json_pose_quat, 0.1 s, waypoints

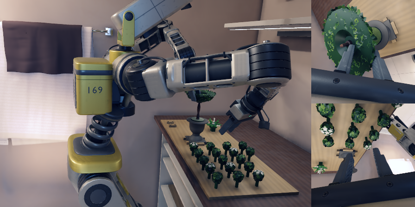R 389 -129 947, -21 53 -82, -93 -36 0, 39. L 379 106 1020, 46 34 -82, -66 -48 -57, 34. Base. Camera -163 -886 1255, 33 91 -25, 94 -33 6
{"right": {"position": [0.389, -0.129, 0.947], "rotation": [0.169, -0.786, 0.540, 0.248], "gripper": 0.039}, "left": {"position": [0.379, 0.106, 1.020], "rotation": [0.267, -0.850, 0.433, -0.135], "gripper": 0.034}, "base": [0.000, 0.000, 0.000]}

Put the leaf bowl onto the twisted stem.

{"right": {"position": [0.390, -0.128, 0.947], "rotation": [0.169, -0.787, 0.539, 0.247]}, "left": {"position": [0.379, 0.106, 1.019], "rotation": [0.265, -0.851, 0.433, -0.137], "gripper": 0.030}, "base": [0.000, 0.000, -0.001]}
